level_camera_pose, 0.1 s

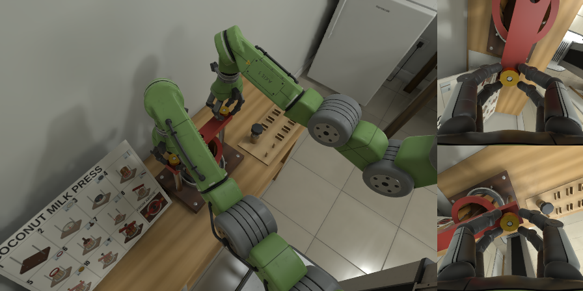R 55 679 568, 0 100 0, 85 0 52, 27, tips 18 -22 147, 18 22 147, -18 21 147, -18 -22 146. L -92 680 382, 0 100 0, 92 -1 -39, 27, tips 19 21 147, 18 -22 147, -18 -21 146, -18 21 147. Base. Camera 928, 4 84 54, 100 -5 0
R514670392500600500585500552027t500500500i500500500m500500500r500500500 L477670346500600500592499461027t500500500i500500500m500500500r500500500 B500500500

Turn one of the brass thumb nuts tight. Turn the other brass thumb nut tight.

R514669392500600500553500585028r500499500 L477670346501600500600499493027
